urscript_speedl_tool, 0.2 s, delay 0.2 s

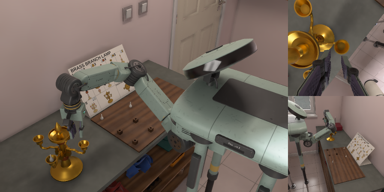R -261 825 861, -1 100 4, 99 2 -14, 22. Base. Camera 1903, 1 59 81, 100 -2 0

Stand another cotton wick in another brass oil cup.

speedl(in_tool([0.263, 0.008, 0.128, 0.00, 0.00, 0.00]), a=5)
rq_move(208)
set_base([0.000, 0.000, 0.00])
